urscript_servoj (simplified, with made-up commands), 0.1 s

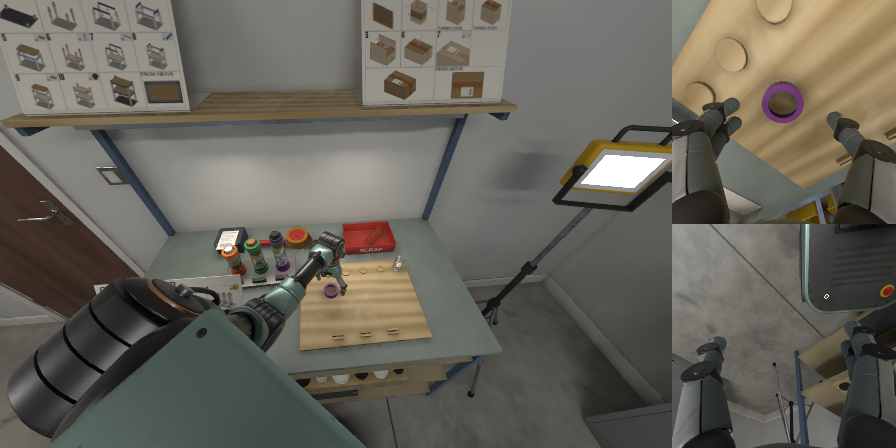R joints -25 3 45 1 -12 -87, 74 -278 641, 14 -4 -99, 5 100 -4, 126, tips 0 -75 146, 12 74 147, -12 74 147. L joints 16 13 73 12 -89 81, 501 339 923, 0 1 -100, -9 -100 -1, 97, tips 0 58 146, 12 -56 147, -12 -57 147. Torso joints 933. Base. Head 35 43. Camera 119 48 1699, 60 42 -69, 57 -82 0
right: servoj([-0.4385, 0.0543, 0.7862, 0.0175, -0.2083, -1.5179])
right: rq_move(0)
right: set_thumb([0.000, -0.075, 0.146])
right: set_index([0.012, 0.074, 0.147])
right: set_middle([-0.012, 0.074, 0.147])
left: servoj([0.2839, 0.2260, 1.2682, 0.2110, -1.5579, 1.4127])
left: rq_move(59)
left: set_thumb([0.000, 0.058, 0.146])
left: set_index([0.012, -0.056, 0.147])
left: set_middle([-0.012, -0.057, 0.147])
set_torso([0.933])
set_base([0.000, 0.000, 0.0000])
set_head([0.6122, 0.7553])

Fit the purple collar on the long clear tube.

left: servoj([0.2838, 0.2288, 1.2681, 0.2139, -1.5581, 1.4164])
left: rq_move(58)
set_base([0.000, 0.000, 0.0003])
set_head([0.6101, 0.7553])
